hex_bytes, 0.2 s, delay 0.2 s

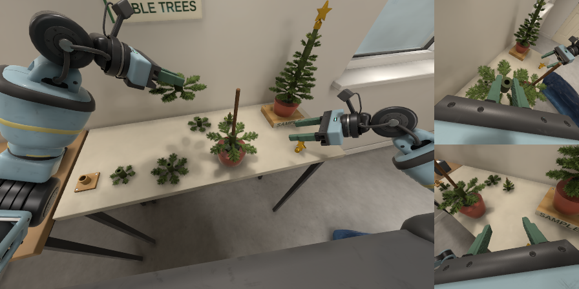R 263 357 361, -69 57 44, 53 0 85, 66. L -107 195 387, 65 56 51, 61 0 -79, 22. Base. Head -8 50. Camera 1271, 0 77 64, 100 0 0

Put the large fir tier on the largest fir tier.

8008008008008008006639258E28817827F4859D84800800800800800
